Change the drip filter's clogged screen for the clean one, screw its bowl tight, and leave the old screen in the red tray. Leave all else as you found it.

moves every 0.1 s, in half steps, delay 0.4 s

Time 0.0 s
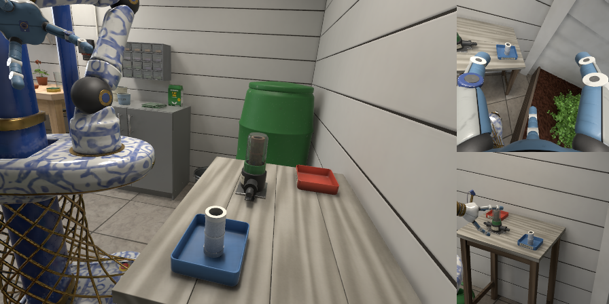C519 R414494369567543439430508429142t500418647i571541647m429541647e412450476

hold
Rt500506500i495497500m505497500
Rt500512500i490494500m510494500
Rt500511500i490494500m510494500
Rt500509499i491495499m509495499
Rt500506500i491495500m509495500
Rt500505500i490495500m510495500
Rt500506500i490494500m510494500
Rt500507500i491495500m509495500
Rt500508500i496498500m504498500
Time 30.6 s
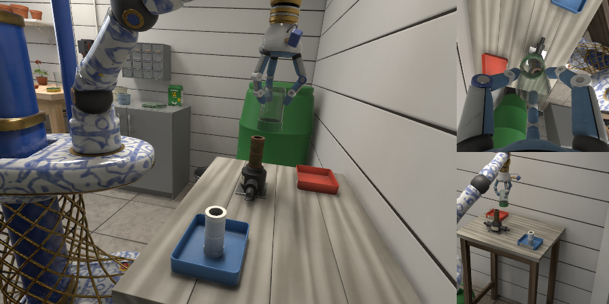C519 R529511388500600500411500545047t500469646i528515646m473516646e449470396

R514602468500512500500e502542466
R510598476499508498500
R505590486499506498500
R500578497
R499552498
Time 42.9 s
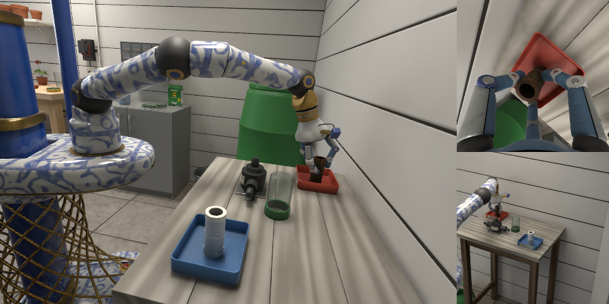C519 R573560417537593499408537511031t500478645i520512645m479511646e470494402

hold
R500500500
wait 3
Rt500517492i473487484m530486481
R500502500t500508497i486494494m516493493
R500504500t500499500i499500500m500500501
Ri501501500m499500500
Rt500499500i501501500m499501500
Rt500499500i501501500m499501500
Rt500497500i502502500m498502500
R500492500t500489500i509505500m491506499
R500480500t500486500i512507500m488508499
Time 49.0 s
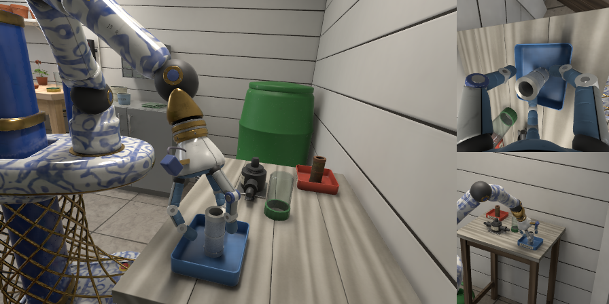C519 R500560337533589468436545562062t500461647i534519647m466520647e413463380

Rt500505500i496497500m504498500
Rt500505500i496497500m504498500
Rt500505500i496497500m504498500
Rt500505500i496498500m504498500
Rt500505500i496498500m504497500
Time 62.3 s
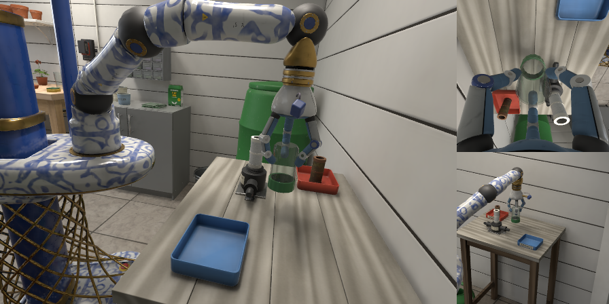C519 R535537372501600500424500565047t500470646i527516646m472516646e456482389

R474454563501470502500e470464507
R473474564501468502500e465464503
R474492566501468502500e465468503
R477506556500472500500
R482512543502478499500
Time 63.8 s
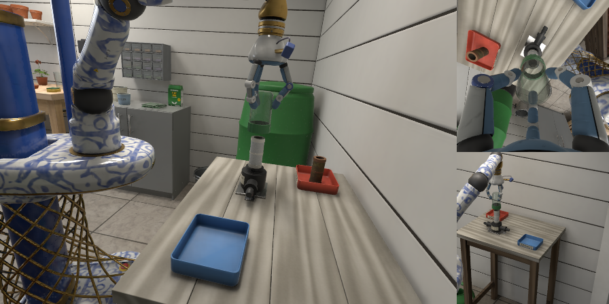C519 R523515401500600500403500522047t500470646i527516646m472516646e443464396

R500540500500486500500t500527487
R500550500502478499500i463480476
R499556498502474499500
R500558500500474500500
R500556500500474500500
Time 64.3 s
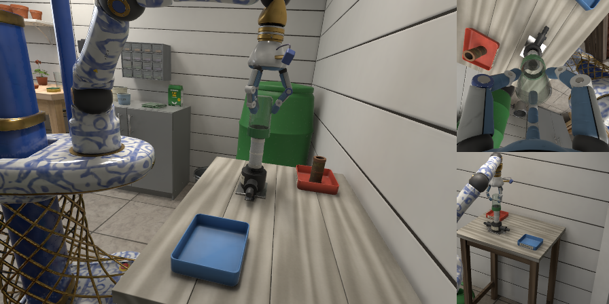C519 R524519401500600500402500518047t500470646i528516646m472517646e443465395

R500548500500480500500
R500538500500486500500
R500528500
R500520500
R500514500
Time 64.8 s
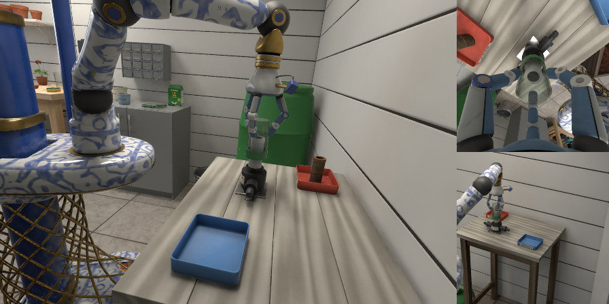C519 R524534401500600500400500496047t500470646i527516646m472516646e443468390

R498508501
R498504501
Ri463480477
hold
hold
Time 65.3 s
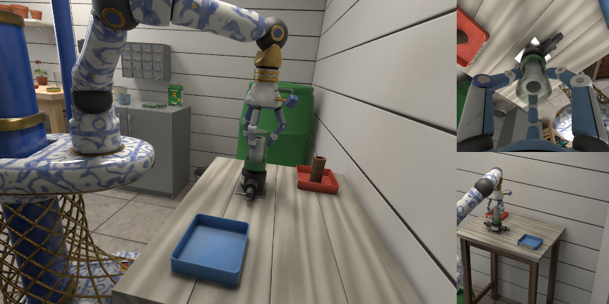C519 R524540401500600500400500492047t500470645i527516646m472517646e444471388

R500502500500526500500e500500500
R500502500500556500500
R497504500500586500500
R497504500500608500500
R497502500500618500500
R498504501500620500500i462481477m537481477e499482526
R497504502500622500500
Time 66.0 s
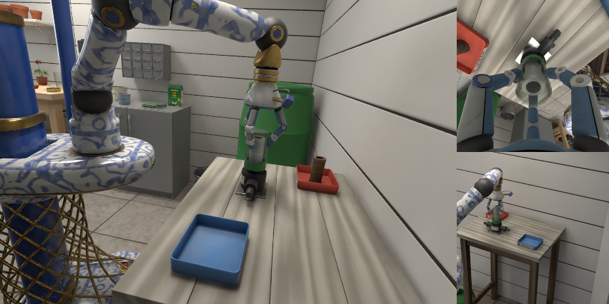C519 R524540401500600500401500510046t500470646i527516646m472517646e443470389

R497502502500622500500
R497504502498620501500
R497504502498620501500
R497504502500622500500e502486523
R497504502500622500500
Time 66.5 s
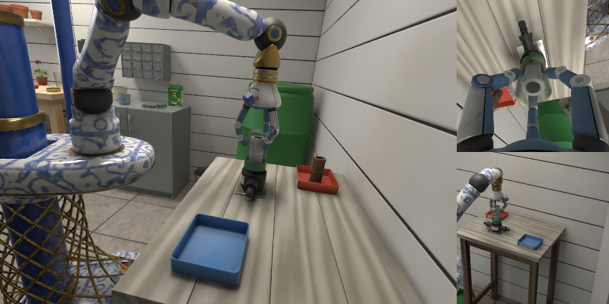C519 R523540401500600500457500590047t500470646i527516646m472516646e443465396

R498504504500620500500
R498504504500620500500
R498502504500620500500
R500502503498620501500
R500504503498620501500e507496520
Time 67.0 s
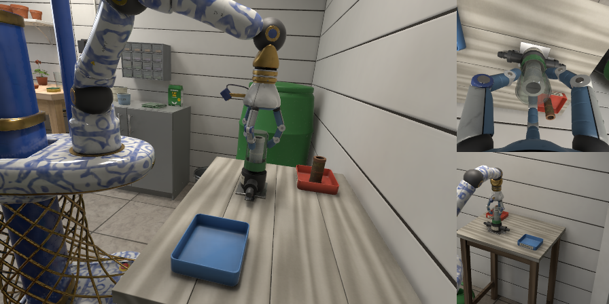C519 R523540401500600500559500581047t500470645i527516646m472516646e443460403

R500504503500620500500
R501502502500622500500
R501502502498622501500
R501502502498620501500
R501502502500620500500
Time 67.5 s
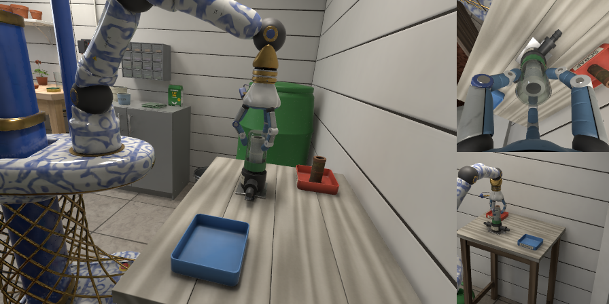C519 R523541401500600500599500487047t500470645i527517646m472517646e444458410

R501502502500620500500
R500504500500620500500e507500517
R500502500500620500500
R500502500500620500500
R500502500498620501500
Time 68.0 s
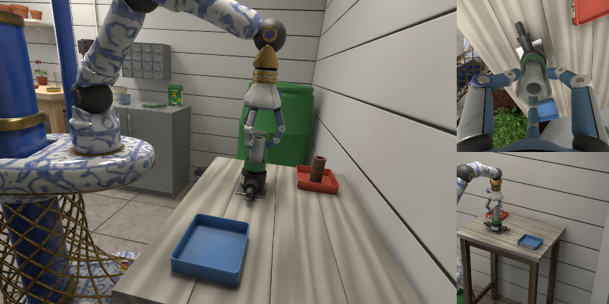C519 R523541401500600500535500406047t500470645i527517646m472517646e446457416

R499502498500620500500
R499502498500620500500
R499502498500618500500e505502514
R497502500500604500500
R497502500500584500500
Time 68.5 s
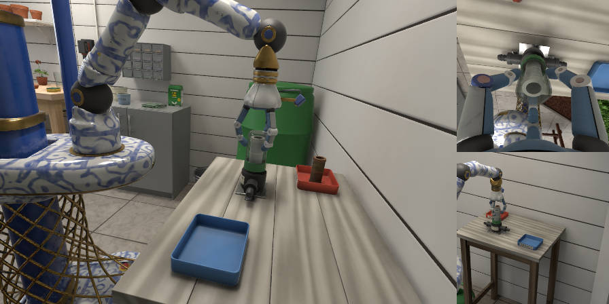C519 R524541401500600500434500424047t500470645i527516646m472517646e448457421

R497502500500550500500
R497502500501520502500
hold
hold
R500500500t500527488i462482477m538481477
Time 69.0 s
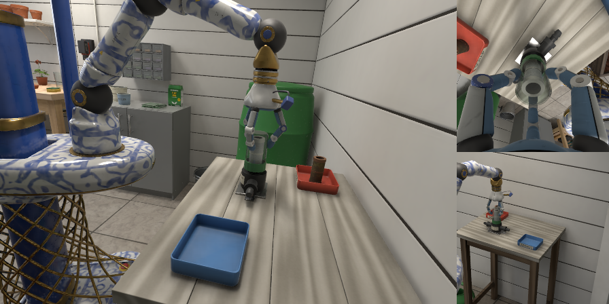C519 R524541401501600500400501509047t500470645i527516646m472517646e449457425

hold
hold
hold
hold
hold
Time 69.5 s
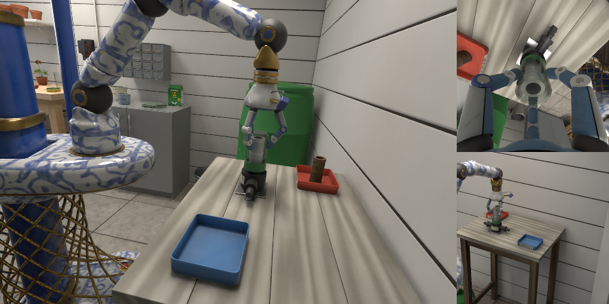C519 R524541401500600500402500518047t500470645i527516646m472517646e450457426

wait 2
Rt500525489i464482479m536482479
Rt500513496i481491493m519491493
R497502500t500499500i499500500m500500501
Ri501500500m499500500
R498504501500494500500t500499500i501501500m499501500
R498504501500472500500t500499500i501501500m499501500
R498502501500444500500t500498500i502502500m498502500
R498500501500414500500t500494500i506503500m495503500
R498498501500390500500t500493500i505502500m496502500
R500498500500380500500
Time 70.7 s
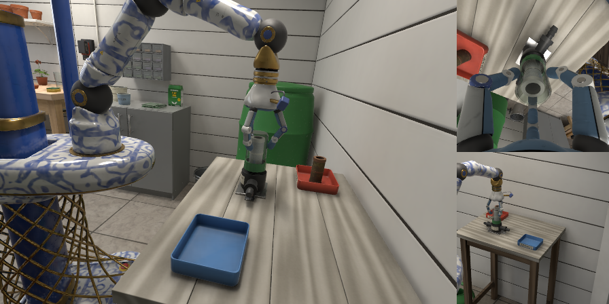C519 R524541401500600500401500514052t500467646i529518646m470517647e449457426

R500500500501378502500t500498501
R500500500501378502500
R500500500503376500500e492502471
R500498500502376499500
R499498498502378499500
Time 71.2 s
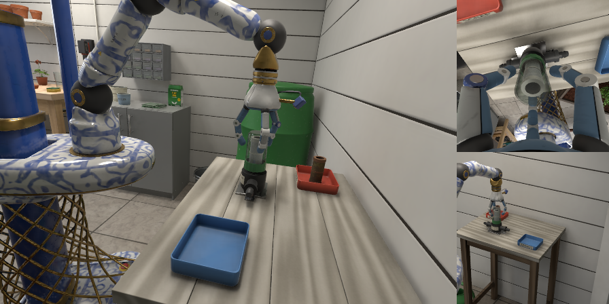C519 R523541401500600500426500432064t500460646i534520647m465520647e448457423

R500500500500378500500
R500500500501378502500
R500500500501378502500
R500500500501378502500e494506472
R500500500500378500500
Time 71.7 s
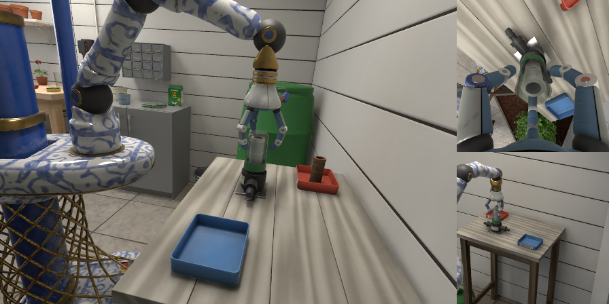C519 R523541401500600500528500404064t500460647i534520647m465520647e446457417

R502500499500378500500
R500500500501378502500
R500500500501378502500
R500498500503378500500e493510470
R500498500502378499500
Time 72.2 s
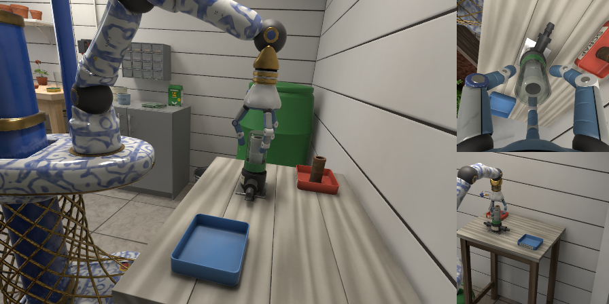C519 R523541401500600500598500482064t500460647i534520647m465520647e445458410

R500500500500376500500
R500500503500376500500
R501500502501378502500e498518470
R499500498501378502500
R500500500500378500500
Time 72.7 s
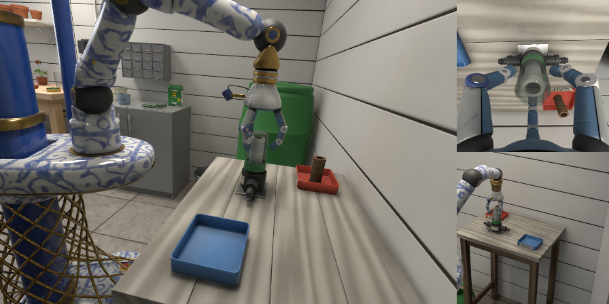C519 R524541401500600500560500580064t500460647i534520647m465520647e444460404

R500500500500378500500
R500500500500378500500e499522468
R500500500500378500500
R500498500500378500500
R500500500501382502500
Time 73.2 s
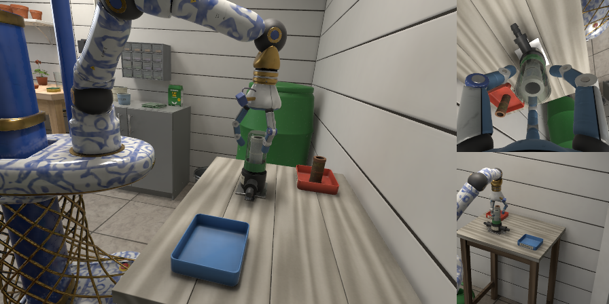C519 R523541401500600500454500589064t500460647i534520647m465520647e443464397

R500500500501408502500e503524473
R500502503501436502500e506554451
R499502506500450500500e519616417
R502500499502466499500e523624426
R502498493e516574464
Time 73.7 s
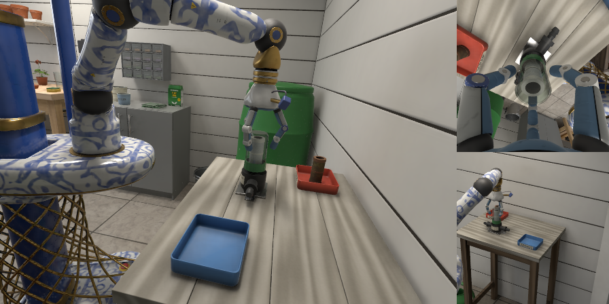C519 R523541401500600500400500502064t500460647i534520647m465520647e443470389

hold
hold
R500500500t500501500m501500500
Rt500506500i496497500m505498500
hold
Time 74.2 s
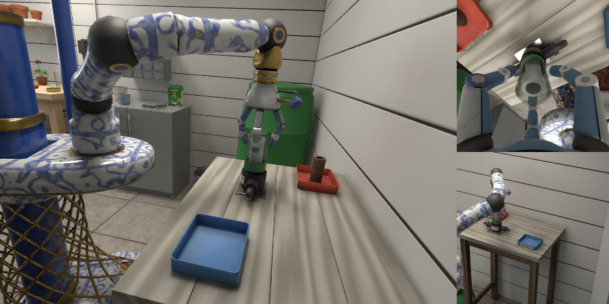C519 R523541401500600501404500471064t500460647i534520647m465520647e447490375

Rt500506500m505497500
Rt500506500i496498500m504497500
R500500500500502500500t500506500i496498500m504497500
R500500500500504500500t500501500i499500500m500499500
R500500500500510500500t500512496i486492495m514492495
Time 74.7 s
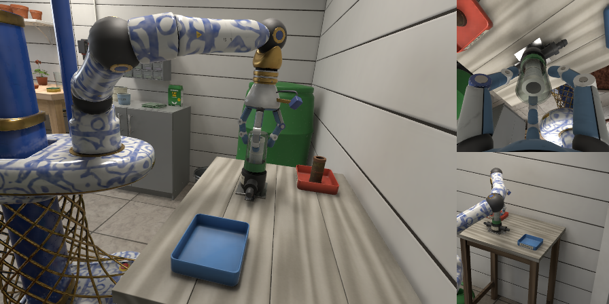C519 R523541401500600500404500471055t500465647i531518647m469518647e447491375

R500500500500518500500t500523490i473484487m528484486
R500500500500536500500t500531484i463479478m537478477
R500498500499558498500t500530485
R498498501500584500500t500529486e496484505
R498498501500604500500m535479478
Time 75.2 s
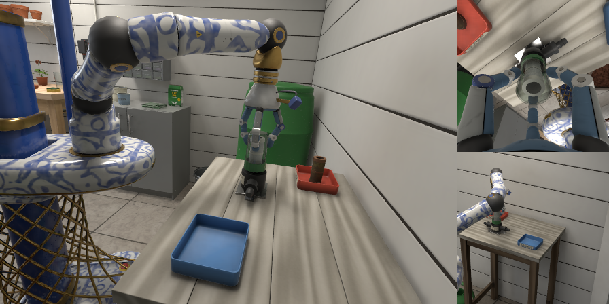C519 R523541401500600500403500476049t500469647i529516646m472517647e447490376

R498498501500614500500i463481479e495478511
R498498501499616498500
R498498501500616500500e494476512
R497498502500616500500
R497498502500616500500
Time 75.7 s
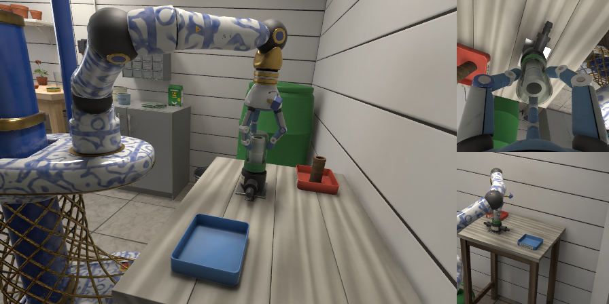C519 R524541401500600500410500544047t500470646i529515646m473516646e446487377

R498498504500616500500e496474518
R500498503500616500500i463482479m534479479
R500498503500618500500e497476520
R501498504499618498500
R501498504500616500500e496474522
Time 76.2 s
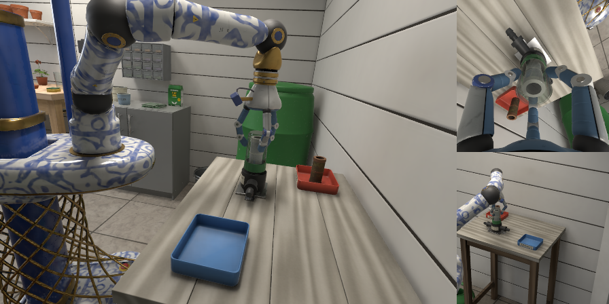C519 R524541400500600500493500600046t500470646i529515646m473516646e444480381

R501498504500616500500
R501498504500616500500e500476524
R502498503499616498500
R502498503499616498500e500478527
R502496503500616500500
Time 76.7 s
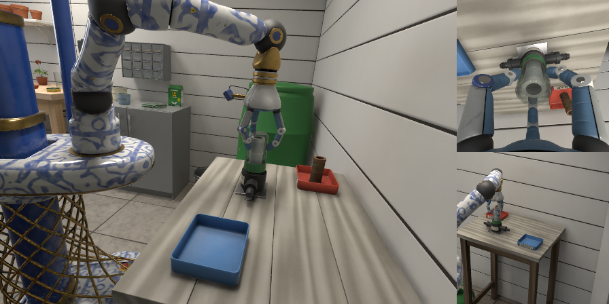C519 R523541400500600500584500555046t500470646i529515646m473516646e443473386

R503498500500616500500
R503498500500616500500e503482528
R503496500499616498500
R503496500498616501500e503486525
R503498500498618501500
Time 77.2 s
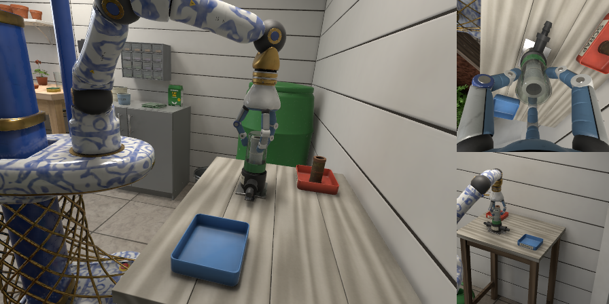C519 R523542401500600500589500455046t500470646i528516646m472515646e443467392

R502498499499618498500
R500496500499616498500i464482479m536480478e502486526
R500496500500616500500
R500496497500616500500
R499496498497616500500
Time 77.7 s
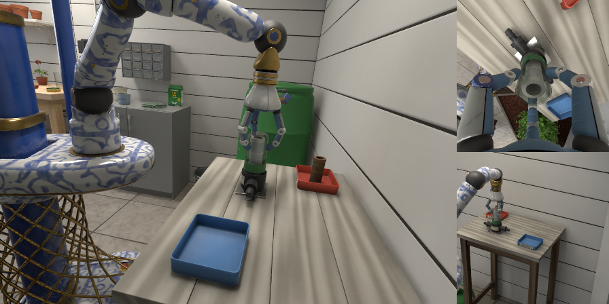C519 R523542401500600500504500400046t500470646i528516646m472515646e444463400

R499496498498614501500e504492522
R499496498500600500500
R497496500500580500500
R497496500498546501500
R497496500500518500500
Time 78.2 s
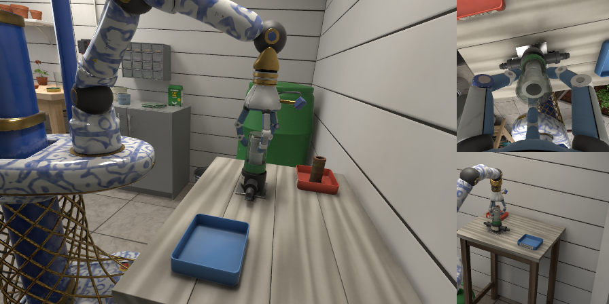C519 R524542401500600500416500446047t500470646i528516646m473516646e445459407

hold
hold
R498498501500500500500
hold
hold
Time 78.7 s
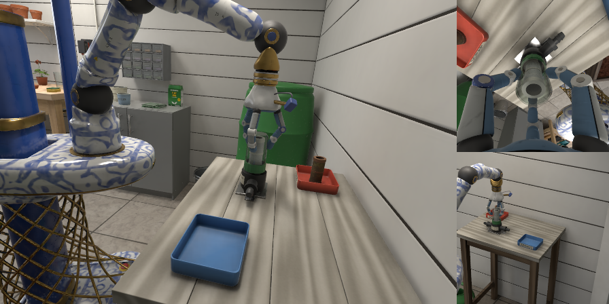C519 R524542401500600500400500493047t500470646i528516646m472516646e445458410

hold
R500498500500500500500
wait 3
Rt500527487i465483480m535481479
R497498500500498500500t500514495i481491493m518490493
R497496500500496500500t500499500i500500501m500500501
Ri501500500m499500500e501496512
R497496500500494500500t500499500i501501500m499501500
R498498501500472500500t500499499i501501499m500501499
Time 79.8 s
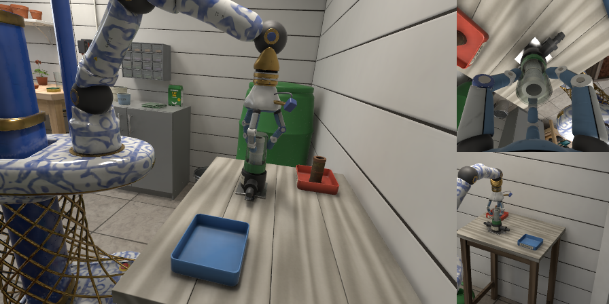C519 R524542401500600500400500493047t500470646i528516646m472516646e445458410

R498498501500446500500t500498499i502502499m498502499
R498500501500416500500t500494500i505503500m495504500
R498500501500394500500t500493500m496503500
R500500500500384500500t500495501
R500500500500382500500i501500500e497510472
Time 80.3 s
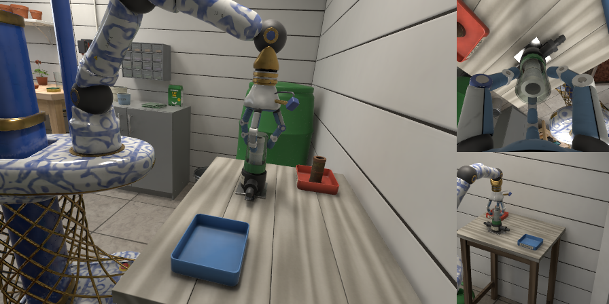C519 R523541401500600500402500478053t500466646i530517646m470517647e445458411

R500500500501382502500
R500500497501382502500t500501500
R501500502500382500500e497512472
R500500500502382499500
R499500498501384502500
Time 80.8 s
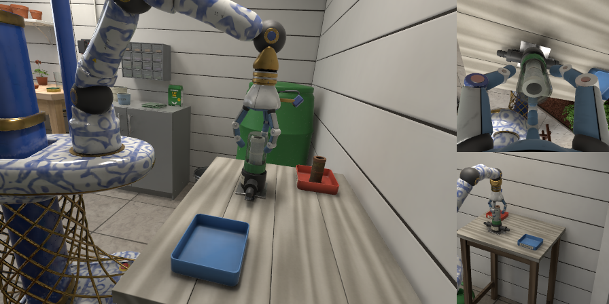C519 R523541401500600500463500407064t500459647i535520646m466520646e444459407

R500500500501384502500
R501500502501382502500e499518468
R500500500500382500500
R500500500500382500500
R500500500501382502500e499522471
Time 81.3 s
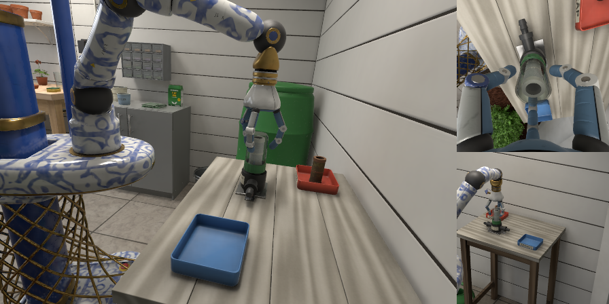C519 R523541401500600500563500423063t500460647i535520646m466520646e443462400

R500500500501382502500
R502500499501384502500
R500500503500382500500e502526472
R500500500500382500500
R499500498500382500500
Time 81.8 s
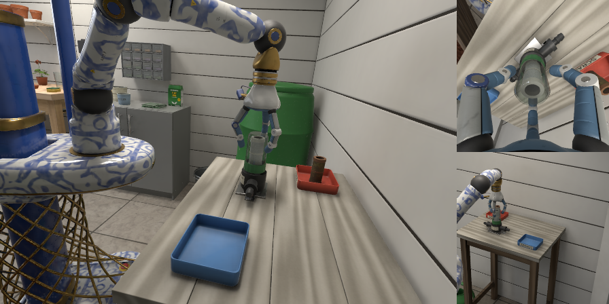C519 R523542401500600500598500519063t500460647i535520646m466520646e443467393

R500500500501382502500e504528475
R501500502501382502500
R500500500500382500500
R498500501500384500500e503528480
R500500500500384500500
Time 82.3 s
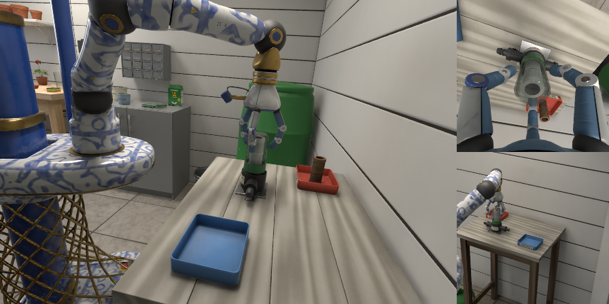C519 R523542401500600500531500595063t500460647i535520646m466520646e443473386

R502500499500382500500
R500500500500382500500e505528484
R498500501500382500500
R500500500500384500500
R500500500500398500500e507524490
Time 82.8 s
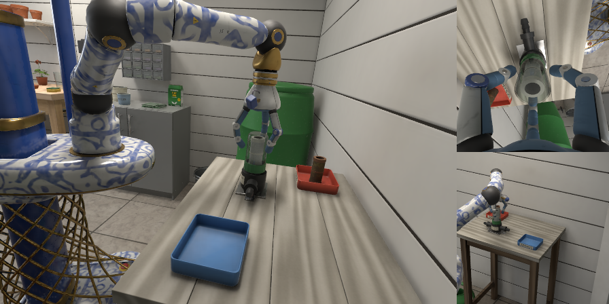C519 R524542401500600500432500573063t500460647i535520646m466520646e444480380

R500500500500420500500e514548482
R500500500500454500500e513546483
R500500500500482500500
hold
hold
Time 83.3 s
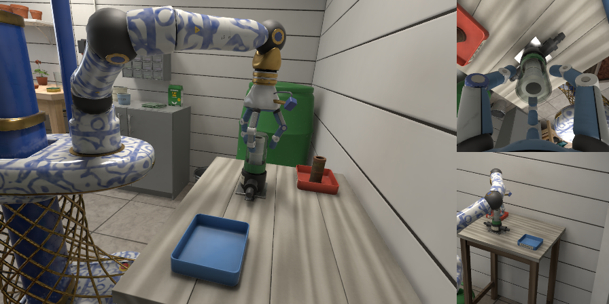C519 R523542401500600500401500483063t500460647i535520646m466520646e446487377

Rt500503500i498499500m502499500
R500500500500502500500t500505500i496498500m504498500
Rt500505500
Rt500505500i496498500m504498500
R500500500500502500500t500505500i496498500m504498500
Rt500505500i500501500m504498500
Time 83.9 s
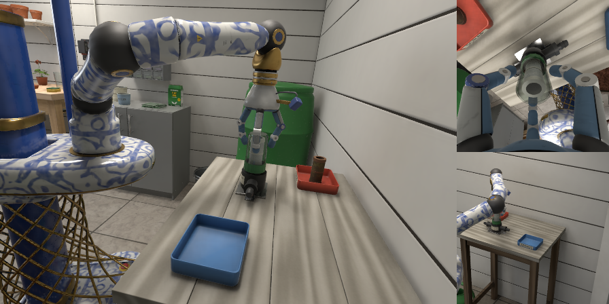C519 R523542401500600500405500469061t500462647i534519646m466519646e447493374

R500500500500510500500t500501500i501501500m504498500
R500500500500520500500t500506498i493496498m506496498
R500500500500538500500t500518493i477487491m520487491
R500500500500556500500t500528487i466480482m531480481e497492502
R500498500500582500500t500530485i464479479m534479478
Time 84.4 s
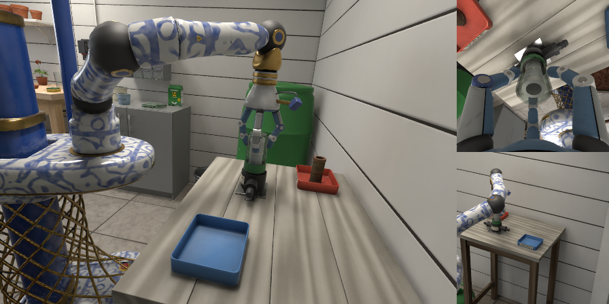C519 R523542401500600500404500471051t500468647i531518647m471517647e447493375

R500498500500604500500m533479479e496482508
R498498501500614500500
R497498500500616500500t500529486e494476509
R498498501500616500500
R498498501500618500500e494476512
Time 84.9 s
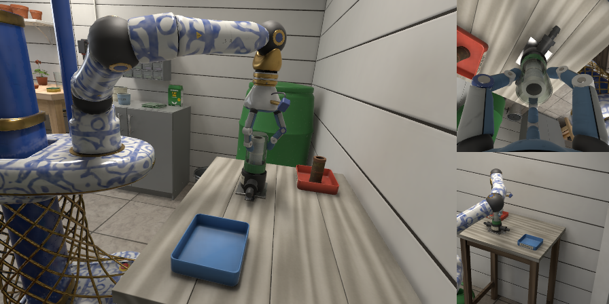C519 R524542401500600500403500522047t500470646i529517646m474516645e447490375

R497498502500616500500
R497496502500616500500e495474514
R498498504500616500500
R498498504500616500500
R498496504500616500500e494474519
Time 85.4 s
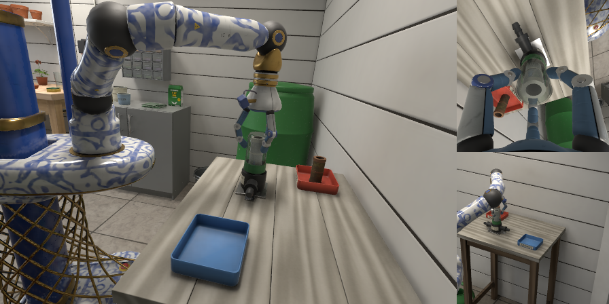C519 R524542401500600500471500596047t500470646i529517646m474515645e445484378

R498496504500616500500i467478480
R499498506499616498500e497474520
R501498504499616498500
R501496504500616500500
R501496504500616500500e499476526
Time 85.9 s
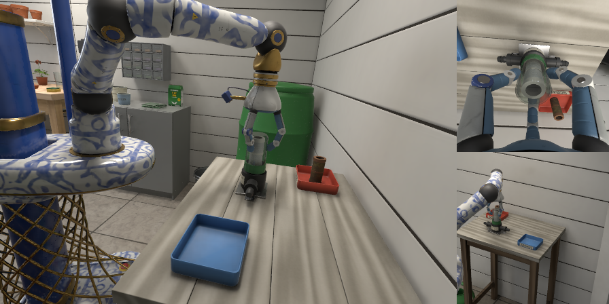C519 R523542400500600500569500572047t500470646i528517646m473515645e444477382

R501496504499616498500
R501496504499616498500
R501496504499616498500e500480527
R502496503500616500500
R502496503500616500500
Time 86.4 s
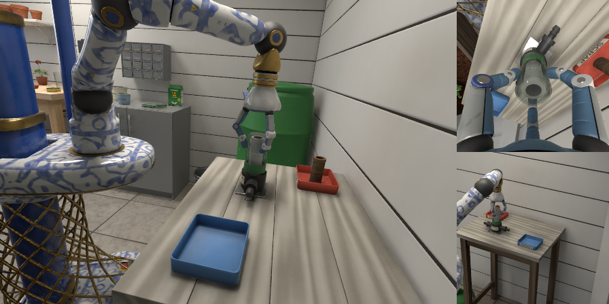C519 R523542401500600500597500476047t500469646i528517646m473515645e443470388

R502496503499616498500e502480530
R501496502499616498500
R501496502499616498500
R503496500498610501500e506488525
R503496500498598501500
